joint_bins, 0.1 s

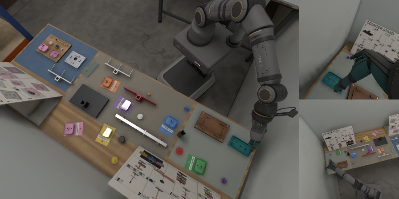R joints -72 37 -14 71 -10 32 62, 359 551 956, -11 39 -92, 96 27 0, 61, tips 13 -11 103, 13 89 104, 5 37 63. Torso joints 471. Base. Camera 704 330 1640, -19 -26 -95, -76 65 -2

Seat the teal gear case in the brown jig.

127 129 127 130 128 125 129 191 128 128 128 128 128 128 128 128 128 128 128 128 128
